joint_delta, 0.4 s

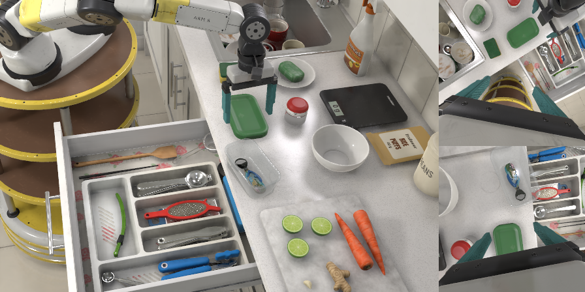R joints 2 53 38 63 -46 76 76, 743 -25 233, 10 -8 -99, -64 -77 0, 109. L joints -20 10 0 93 -9 80 22, 510 55 423, 0 0 -100, 0 -100 0, 110. Camera 1179 -1044 1254, -31 62 -72, 86 50 6

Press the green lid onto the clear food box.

R445499484586468451657501 L500500500500500499500500
